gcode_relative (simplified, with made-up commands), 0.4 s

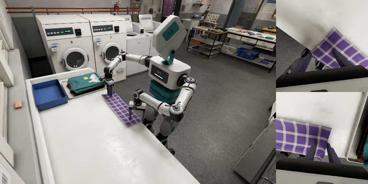R 434 -358 863, 0 3 -100, 1 -100 -3, 42. L 406 78 864, 0 0 -100, 73 -68 0, 92. Base. Camera 934 754 1731, -50 -65 -57, -81 58 6

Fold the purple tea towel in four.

T1 G91 G1 X-0.5 Y5.9 Z-0.3 A-0.1 B0.1 C0.1 S27.4
T2 G91 G1 X0.0 Y0.0 Z0.0 A0.0 B0.0 C0.0 S92.2
